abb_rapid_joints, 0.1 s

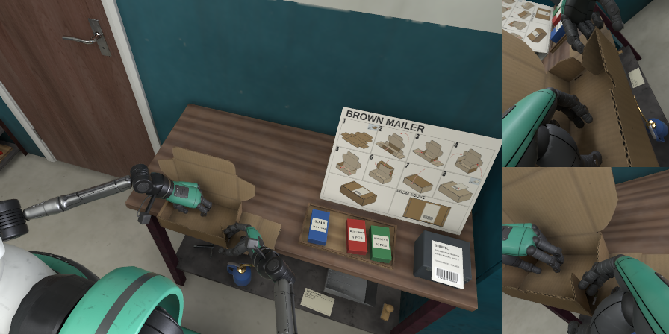R joints -10 47 -16 100 101 -35 -1, 385 -170 819, -12 83 -55, 99 7 -11, 43, tips 15 18 124, 24 76 126, 6 75 125, -10 40 66, -21 39 60. L joints 33 21 -55 88 46 -52 -32, 456 -34 798, 18 2 -98, -27 96 -3, 39, tips 15 -21 124, 24 -75 125, 7 -76 126, -10 -40 66, -21 -39 59. Torso joints 324. Base. Camera -8 -387 1737, 58 21 -79, 33 -95 -1
T_ROB_R: MoveAbsJ [-9.6,47.2,-16.2,100.1,100.6,-35.2,-0.6], vmax, fine, tool0;
T_ROB_R: g_MoveTo 42.9;
T_ROB_R: Set_thumb [14.7,17.6,124.3];
T_ROB_R: Set_index [23.6,75.8,125.6];
T_ROB_R: Set_middle [6.4,75.2,125.3];
T_ROB_R: Set_ring [-9.6,40.2,66.3];
T_ROB_R: Set_little [-21.4,39.1,60.0];
T_ROB_L: MoveAbsJ [32.6,20.8,-54.7,88.3,45.7,-52.0,-32.1], vmax, fine, tool0;
T_ROB_L: g_MoveTo 39.4;
T_ROB_L: Set_thumb [14.8,-20.9,124.1];
T_ROB_L: Set_index [23.7,-74.7,125.1];
T_ROB_L: Set_middle [6.5,-76.0,125.5];
T_ROB_L: Set_ring [-9.7,-40.2,65.8];
T_ROB_L: Set_little [-21.2,-39.1,59.2];
Set_torso [324.0];
Set_base [0.0,0.0,0.0];

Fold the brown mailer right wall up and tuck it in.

T_ROB_R: MoveAbsJ [-8.9,48.5,-12.8,97.8,103.6,-40.2,-9.3], vmax, fine, tool0;
T_ROB_R: g_MoveTo 43.0;
T_ROB_R: Set_thumb [14.5,17.6,124.3];
T_ROB_R: Set_index [23.5,75.7,126.1];
T_ROB_R: Set_middle [6.4,75.4,125.1];
T_ROB_R: Set_ring [-9.6,40.2,66.4];
T_ROB_R: Set_little [-21.3,39.2,60.0];
T_ROB_L: MoveAbsJ [32.0,20.9,-55.0,86.6,46.4,-50.9,-33.5], vmax, fine, tool0;
T_ROB_L: g_MoveTo 47.2;
T_ROB_L: Set_thumb [17.8,-12.4,125.1];
T_ROB_L: Set_index [24.6,-73.3,125.3];
T_ROB_L: Set_middle [6.5,-76.2,125.6];
T_ROB_L: Set_ring [-9.7,-40.3,65.7];
T_ROB_L: Set_little [-21.0,-39.2,59.2];
Set_base [0.2,0.0,0.0];
